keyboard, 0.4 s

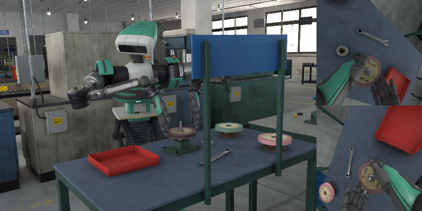R 81 301 1474, 91 39 15, -29 84 -46, 32, tips 55 104 75, 27 144 97, 5 158 96, -18 150 91, -39 121 88. L 100 301 1486, -81 38 -45, -51 -84 20, 32, tips 56 -104 75, 27 -143 97, 5 -158 95, -18 -149 92, -40 -123 85. Base. Camera 475, -1 17 99, 100 4 0

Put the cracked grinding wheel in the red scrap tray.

R> d14 w6 x13 middle -1 1 -2 ring 0 0 -1 L> a15 s5 x13 middle 0 1 1 ring 0 0 -1
